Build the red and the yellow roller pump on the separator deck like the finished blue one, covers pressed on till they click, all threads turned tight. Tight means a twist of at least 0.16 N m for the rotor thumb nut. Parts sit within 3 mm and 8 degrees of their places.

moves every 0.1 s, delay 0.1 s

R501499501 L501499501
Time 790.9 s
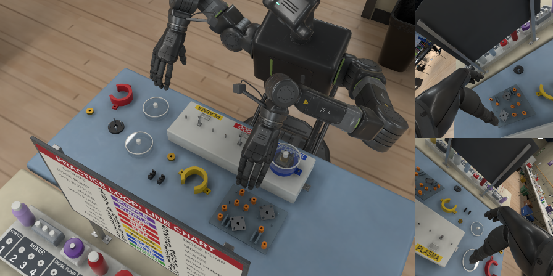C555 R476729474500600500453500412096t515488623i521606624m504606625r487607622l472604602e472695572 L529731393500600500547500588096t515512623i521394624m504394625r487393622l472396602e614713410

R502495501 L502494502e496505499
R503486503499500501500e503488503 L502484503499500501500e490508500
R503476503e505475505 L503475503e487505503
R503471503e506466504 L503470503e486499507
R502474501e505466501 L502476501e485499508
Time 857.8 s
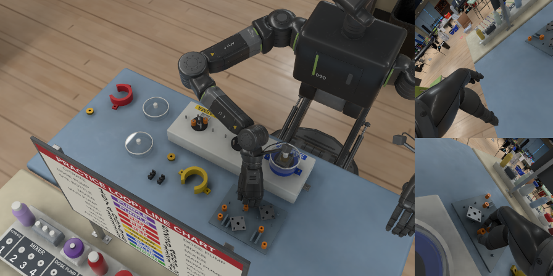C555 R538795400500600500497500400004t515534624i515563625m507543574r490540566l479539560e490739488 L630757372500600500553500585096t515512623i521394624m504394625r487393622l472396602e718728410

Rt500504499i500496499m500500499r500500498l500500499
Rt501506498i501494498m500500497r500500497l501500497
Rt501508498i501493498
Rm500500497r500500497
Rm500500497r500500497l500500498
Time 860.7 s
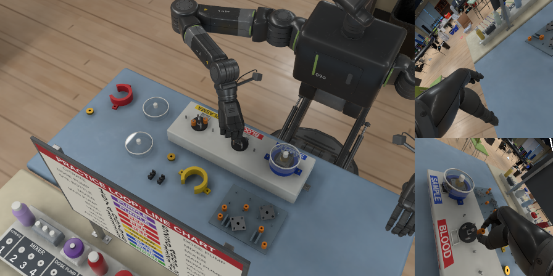C555 R523773447500600500522500402003t516535624i516562625m507545564r490541558l478541552e482727541 L630757372500600500553500585096t515512623i521394624m504394625r487393622l472396602e718728410

R498503502
R499504501
R500504501
R500505501
R500505501
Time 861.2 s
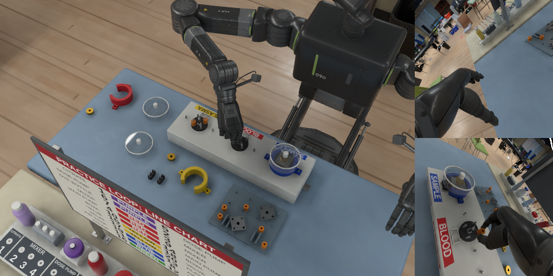C555 R523775448500600500522500402003t516535624i516562625m507545564r490541558l478541552e482727541 L630757372500600500553500585096t515512623i521394624m504394625r487393622l472396602e718728410

R500505501
R500504501
R500504501
R500504500
R501505500
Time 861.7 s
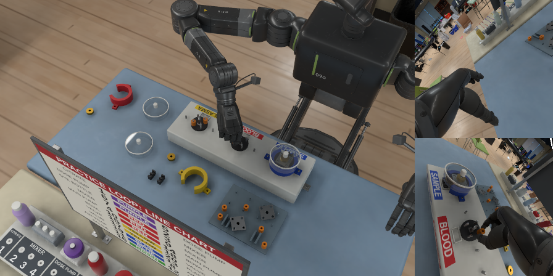C555 R523778448500600500522500402003t516535624i516562625m507545564r490541558l478541552e482728542 L630757372500600500553500585096t515512623i521394624m504394625r487393622l472396602e718728410

R501505501
R500504501
R500503501
hold
hold
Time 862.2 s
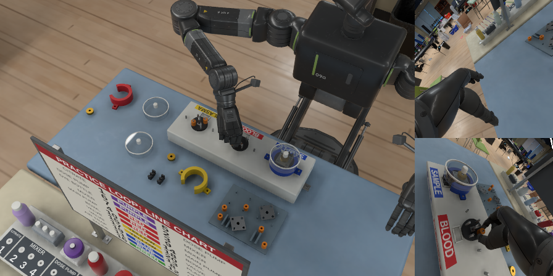C555 R523780448500600500522500402003t516535624i516562625m507545564r490541558l478541552e482729542 L630757372500600500553500585096t515512623i521394624m504394625r487393622l472396602e718728410

hold
hold
hold
R500499500
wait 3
Rt500503499i500497499
Rt499500500i500499500
R501498501t500499500i500501500
Rt500498500i500502500
